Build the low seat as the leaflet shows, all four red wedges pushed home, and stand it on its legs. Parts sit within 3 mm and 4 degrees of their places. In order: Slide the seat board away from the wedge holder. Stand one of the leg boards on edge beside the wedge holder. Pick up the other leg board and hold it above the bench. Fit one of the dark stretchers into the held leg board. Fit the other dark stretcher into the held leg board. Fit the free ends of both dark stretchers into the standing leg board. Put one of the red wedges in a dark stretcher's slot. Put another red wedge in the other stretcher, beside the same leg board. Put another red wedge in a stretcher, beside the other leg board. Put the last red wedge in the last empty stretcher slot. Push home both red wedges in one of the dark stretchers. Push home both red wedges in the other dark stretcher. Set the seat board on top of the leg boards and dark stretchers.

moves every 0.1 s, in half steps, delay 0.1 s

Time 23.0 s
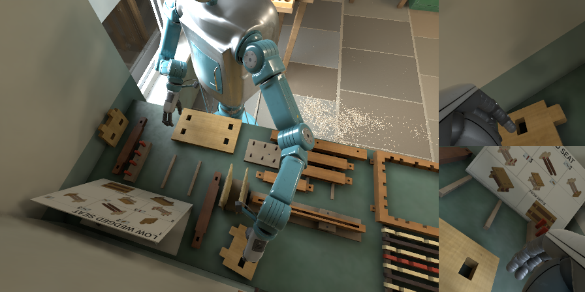C564 R439697384497600493454492412060t515509625i521584626m504584625e419689463 L513688253487598517519485597029t515483624i515423625m506457575e555656330

L436512472493526523500
L444526476494522519500
L457540482492518515500
L477544490495510509500
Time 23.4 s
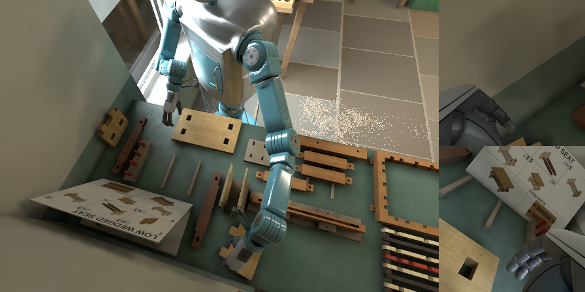C564 R439697384497600493454492412060t515509625i521584626m504584625e419689463 L498692247473595516541496591029t515483624i515423625m506457575e544657327

L494536497
L500520500
L501506499500500500500
hold
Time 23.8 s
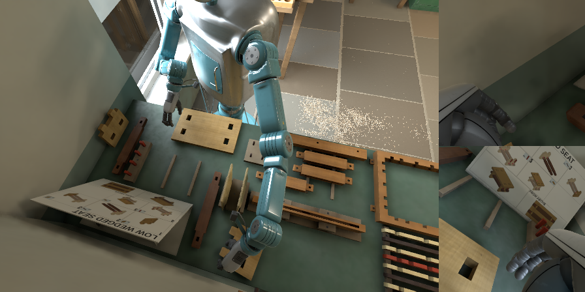C564 R439697384497600493454492412060t515509625i521584626m504584625e419689463 L494699245470594515545500589029t515483624i515423625m506457575e540659328

L501500501
hold
L500500500
L500504500
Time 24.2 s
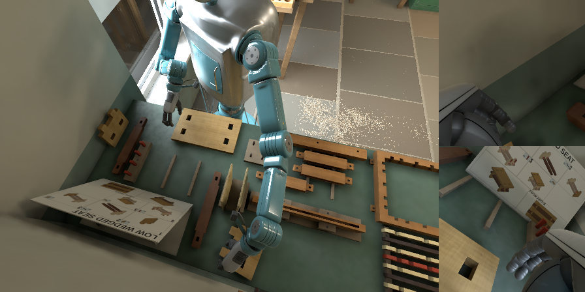C564 R439697384497600493454492412060t515509625i521584626m504584625e419689463 L495699245470594515545500589029t515483624i515423625m506457575e540659327

L500518500
L500534500
L500542500
L500540500
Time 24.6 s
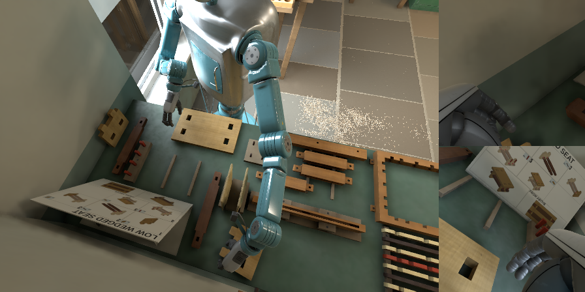C564 R439697384497600493454492412060t515509625i521584626m504584625e419689463 L495703245470594516545500589029t515483624i515423625m506457575e539660328

L500532500
L499522499
L500510500
hold
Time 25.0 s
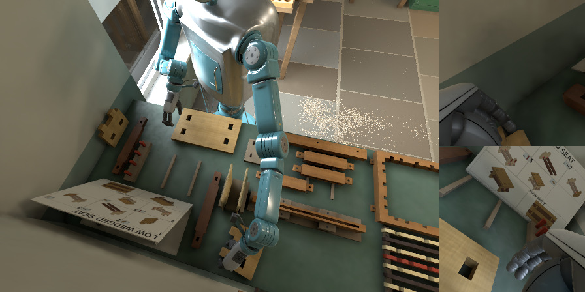C564 R439697384497600493454492412060t515509625i521584626m504584625e419689463 L495710245469594516545500589029t515483624i515423625m506457575e537661328

L501500499
Lt500497500i500502500
Lt500495500i500504500
Lt499495500i500504500
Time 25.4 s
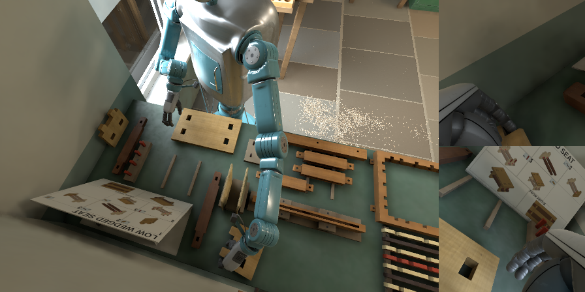C564 R439697384497600493454492412060t515509625i521584626m504584625e419689463 L495710245470594516545500589028t516483624i515423625m506457575e537661328

Lt499496500i500504500
Lt499497500i500504500
Lt500497500i500504500
Lt500497500i500504500
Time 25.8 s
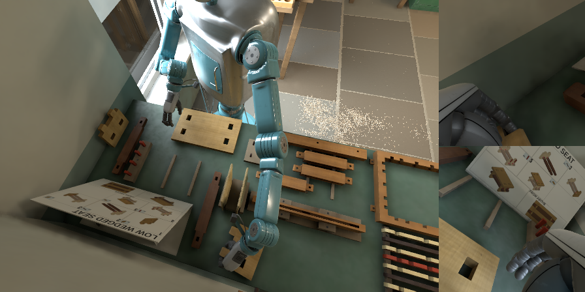C564 R439697384497600493454492412060t515509625i521584626m504584625e419689463 L495710245470594516545500589021t516478624i515428625m506457575e537661328

Lt500497500i500504500
Lt499497500i499504500
Lt499496500i500504500
Li500499500
Lt500495499i501506499m500500499
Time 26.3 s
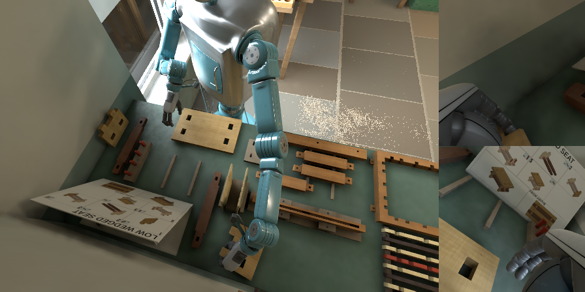C564 R439697384497600493454492412060t515509625i521584626m504584625e419689463 L495710245470594515545500589015t516475624i515432626m506457575e537661328

Lt501488497i502513496m500500497
Lt501486496i502517495
Lt500492498i501510498m500500497
Li501509498m500500497
Lm500500497
Lm500500497
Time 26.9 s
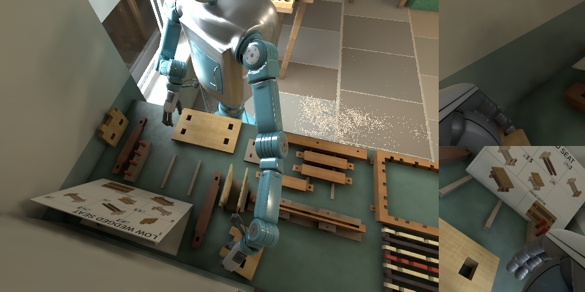C564 R439697384497600493454492412060t515509625i521584626m504584625e419689463 L495710245470594516545500589014t516474624i515434625m506456570e537661328

hold
L500498500m500500497
L500484500
L503466500m500500497
L506450497
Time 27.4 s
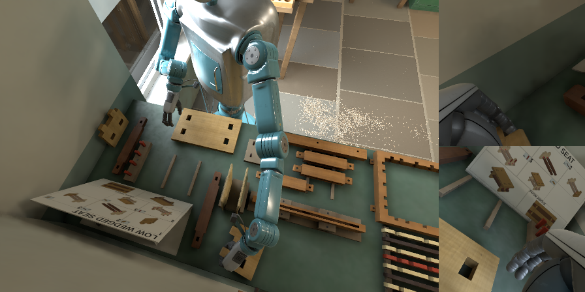C564 R439697384497600493454492412060t515509625i521584626m504584625e419689463 L495708245470594515545500589014t515474624i515434625m506456566e537661328

L508440497t501490498m500499497
L511436494t502488497i502512497
L514438494t502486496i502514496
L517444491t502484495i502516495
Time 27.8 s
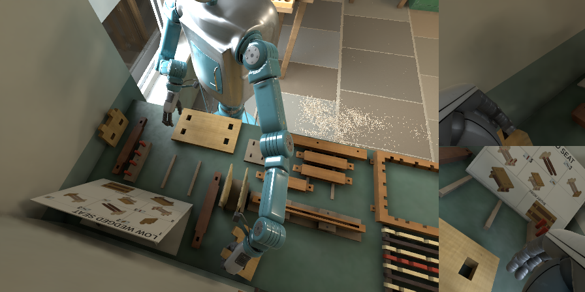C564 R439697384497600493454492412060t515509625i521584626m504584625e419689463 L497696244470594515545500589014t515474624i516434625m506455563e541658327

L518450489t503482495i502518494
L521458489t503480494i503520493
L524466489i503520493
L524470489
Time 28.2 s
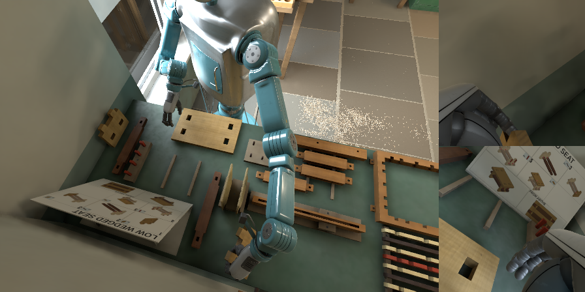C564 R439697384497600493454492412060t515509625i521584626m504584625e419689463 L501686242469594516545500589013t516473624i516434625m506455563e542652325

L521466489
L514462494
L506460497
L501464499
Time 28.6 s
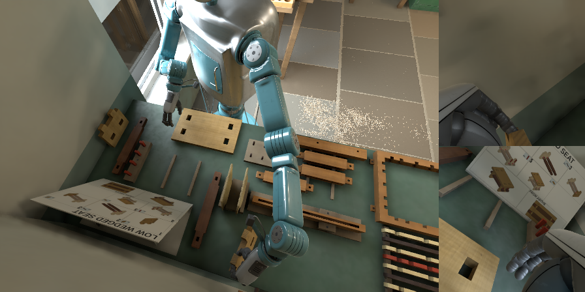C564 R439697384497600493454492412060t515509625i521584626m504584625e419689463 L505679240469594516545500589014t516474624i516435625m506455563e542647323

L500474500
L500486503
hold
L500500500
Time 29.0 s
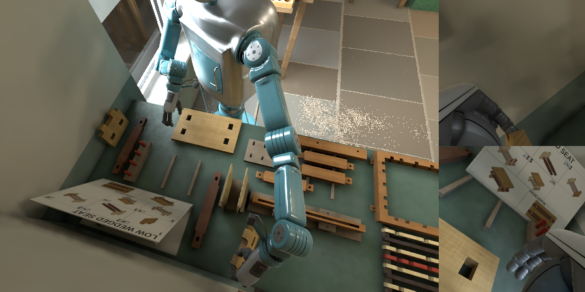C564 R439697384497600493454492412060t515509625i521584626m504584625e419689463 L505674240470594515545500589014t516474624i516435625m506455563e542645322

hold
hold
hold
R500502500 L500500500
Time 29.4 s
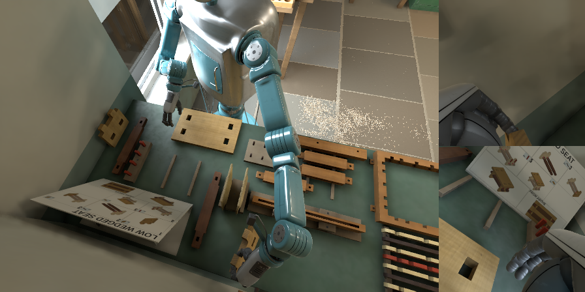C564 R439697384497600493454492412060t515509625i521584626m504584625e419689463 L505674240469594515545500589014t516474624i516435625m506455563e542645322

Re502494507 Lt504479494i502519494e499492501
R500502500e505484515 L500500500e497482503
Re505474521 Le496472504
Re505468524 Le495468506
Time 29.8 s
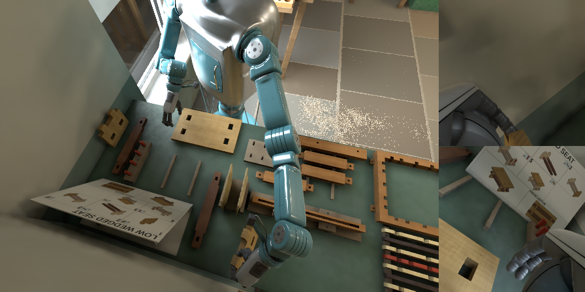C564 R439698384497600493454492412060t515509625i521584626m504584625e420687464 L505674240469594515545500589013t517473624i515434625m506455563e542643322

Re505466524 Le492466506
Re507466522 Le490464505
Re507468519 Le492464503
R500500500e505474515 L500498500e492468503
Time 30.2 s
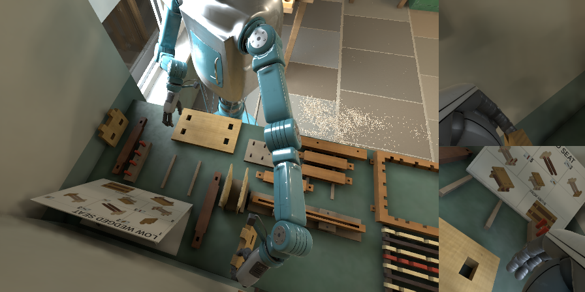C564 R439698384497600493454492411060t515509625i521584626m504584625e421680469 L505674240469594516545500589013t517473624i515434625m506455563e540636324

R500498500e503480511 L499496501e493476502
Re502488507 Le496486502
Lt501480494
hold
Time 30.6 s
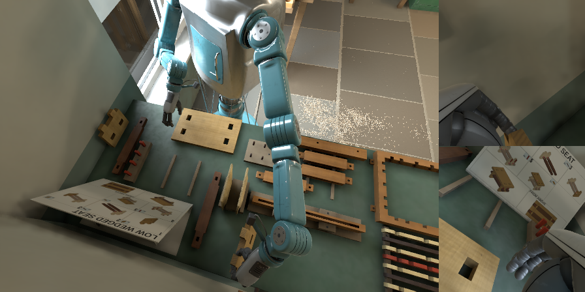C564 R439698384497600493454492412060t515509625i521584626m504584625e422675472 L504674240469594515545500589013t517473624i515434625m506455563e539631324

hold
hold
L475492510504498504500
L446488521506496508500t502471489i505527489
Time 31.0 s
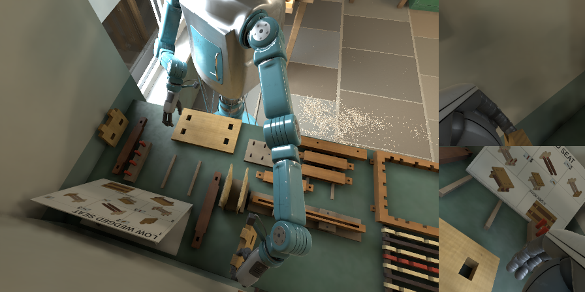C564 R439698384497600493454492412060t515509625i521584626m504584625e422675472 L504674240469594516545500589013t517473624i515434625m506455563e539631324

L426488528506494511500t503469488i506529488
L421486531508494512500t503467487i505531487
L419484532508494512500
L417484532508494512500
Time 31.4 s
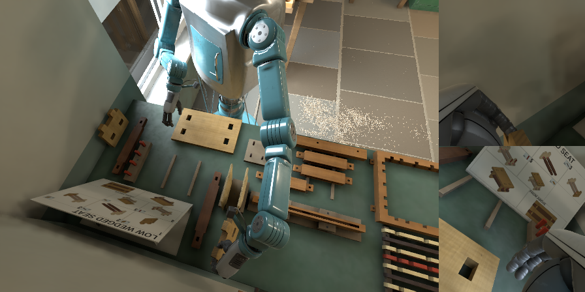C564 R439697384497600493454492412060t515509625i521584626m504584625e422675472 L488671246461590519541499591013t516473624i515434625m506455563e538638326

L418484534506494514500
L426484541506496514500
L445484558508496512500
L468484574506496508500
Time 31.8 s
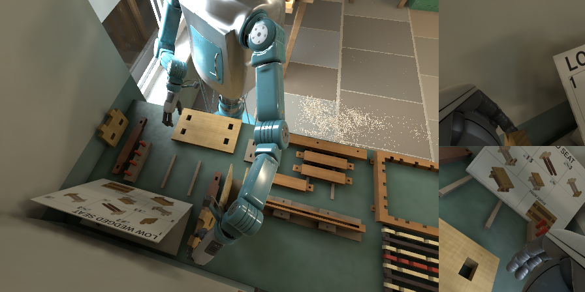C564 R439697384497600493454492412060t515509625i521584626m504584625e422675472 L471668255452585521538499593013t515473624i516435625m506455563e534644329

L493484582503498506500
L510484587502502504500
L520486588503502503500
L520488588503502503500
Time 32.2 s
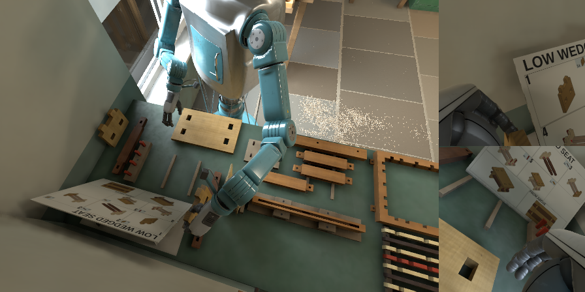C564 R439697384497600493454492411060t515509625i521584626m504584625e422675472 L470665273448583522537499593013t515473624i516435625m506455563e543654336

L510488587
L496490588503504503500
L473494581504506501500
L453500570503506500500t506467487
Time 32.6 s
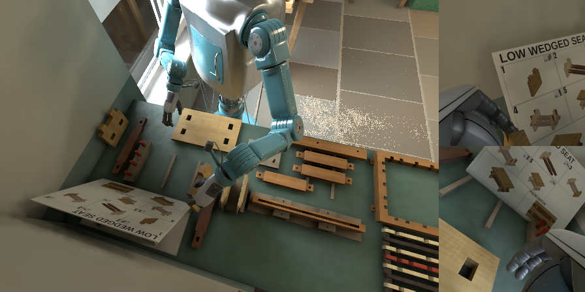C564 R439697384497600493454492412060t515509625i521584626m504584625e422675472 L471663289447582523537499593013t515473624i516435625m506455563e552660344

L436504561501508501500
L429504557501508501500
L429504555503508503500
L428504553503508503500
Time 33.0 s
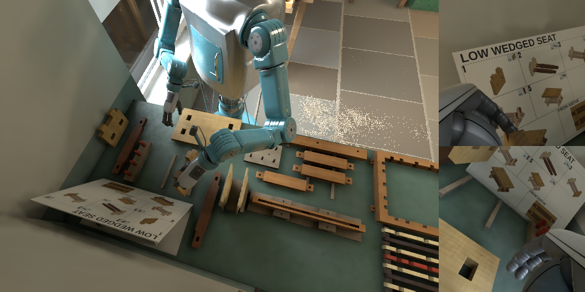C564 R439697384497600493454492412060t515509625i521584626m504584625e422675472 L456664305448581527543498590013t515473624i516435625m506455563e547664346

L428504553501506501500
L428504553501506501500
L428504553501506501500
L428506553501508501500
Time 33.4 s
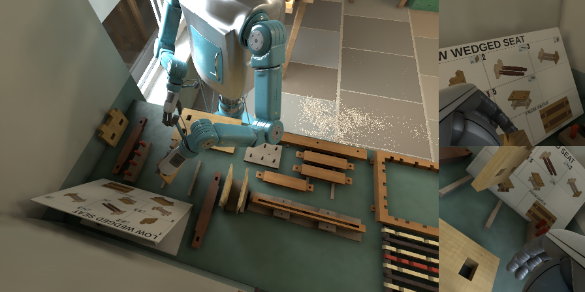C564 R439697384497600493454492412060t515509625i521584626m504584625e422675472 L441665316448580530547497588013t515473624i516435625m506455563e536666347

L429506555500508503500
L430510553500506503500
L441524544501504501500
L456540533501504501500
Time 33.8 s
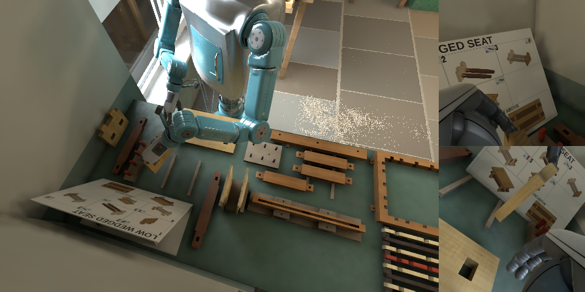C564 R439697384497600493454492412060t515509625i521584626m504584625e422675472 L425667328448579533551498586013t515473624i516435625m506455563e524668350

L475554518
L490560508
L499554501
L500538500t506467486
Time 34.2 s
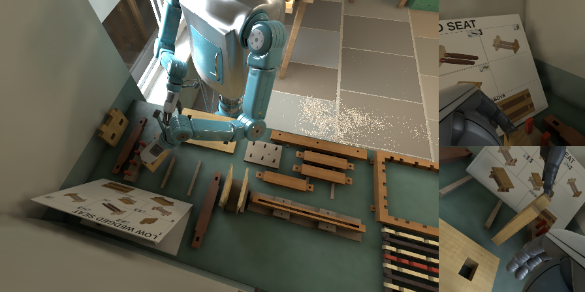C564 R439697384497600493454492412060t515509625i521584626m504584625e422675472 L421679331448579534553498585013t515473624i516435625m506455563e522672355

L501520501
hold
hold
hold
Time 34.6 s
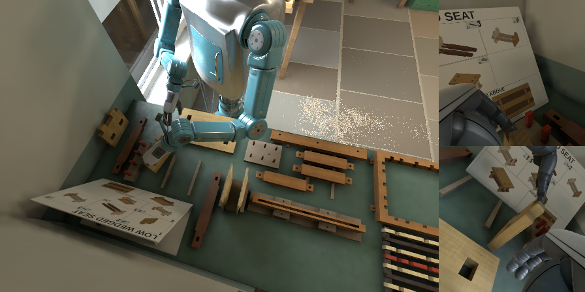C564 R439697384497600493454492412060t515509625i521584626m504584625e422675472 L421683332448578534553498585012t517472624i516434625m506455563e523673357

Lt502483495i502517495
Lt499500500i500500501
Lt500501500i500499500
L500502500t500501500i500499500
Lt500501499i500499499
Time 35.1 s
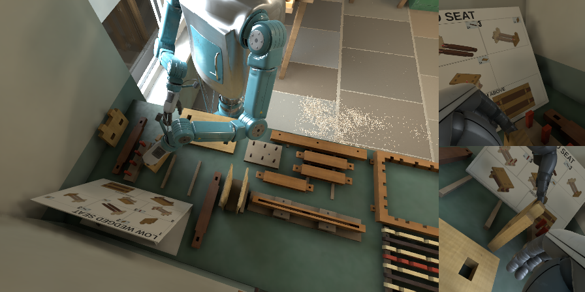C564 R439697384497600493454492412060t515509625i521584626m504584625e422675472 L421683332448579534552498585016t517475624i515432626m506455563e523673357

Lt500502500i500498500
Lt499509500i500491500m500501504
Lt499510500i500490500m500501507
Lt499507500i500494500m500501509
hold
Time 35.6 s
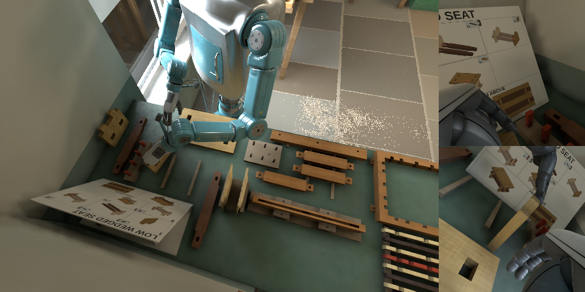C564 R439697384497600493454492412060t515509625i521584626m504584625e422675472 L421683332448579534553497585026t516482624i515425626m506456566e523673357

Lm500500504
Lm500500502
L500488500t500499500m500500502
L500468500
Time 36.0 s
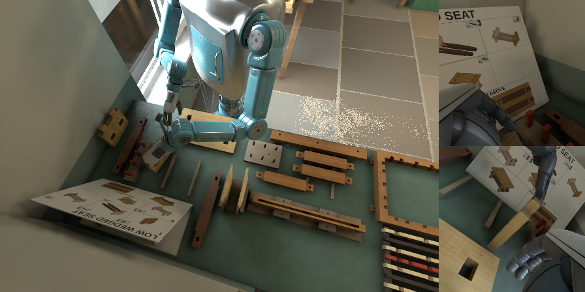C564 R439697384497600493454492412060t515509625i521584626m504584625e422675472 L421683332448579534553497585029t516484624i515423626m506457573e523673357

L499454499
L499450499
L500460500
L500470500
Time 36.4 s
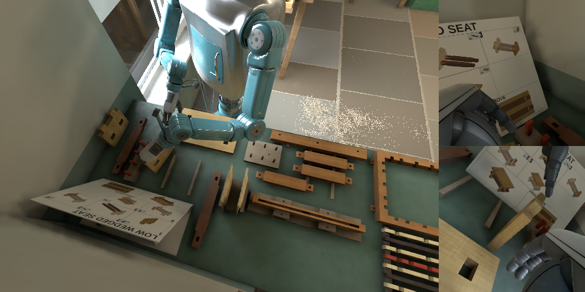C564 R439697384497600493454492412060t515509625i521584626m504584625e422675472 L421675331448579534552497585029t516484624i515423626m506457574e521671354

L500484500
L500492500
hold
hold
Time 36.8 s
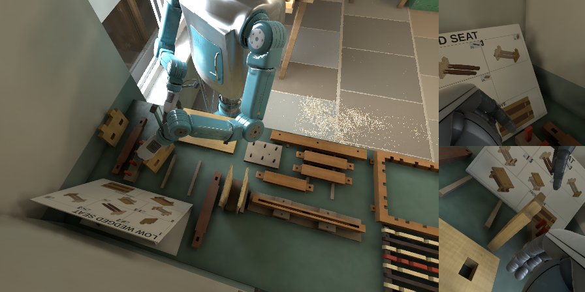C564 R439697384497600493454492412060t515509625i521584626m504584625e422675472 L421670332448579534552497585029t516484624i515423626m506457574e519670353

hold
hold
Lt499503501i500496501m500500503
Lt499511501i501487501m499499518
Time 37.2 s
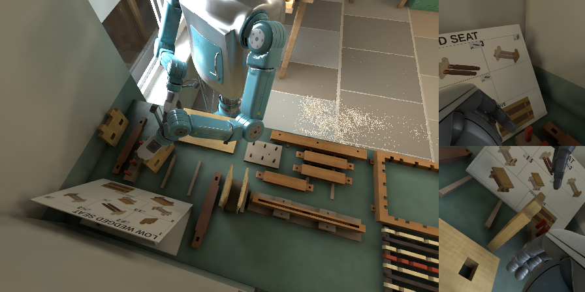C564 R439697384497600493454492412060t515509625i521584626m504584625e422675472 L421670332448579534552497585029t516484624i515423626m506457574e519670353

Lt500520501i504478500m498479540
Lt500522499i505478498m498446546
Lt500518497i505486498m499446531
Lt500510498i503492498m500462511
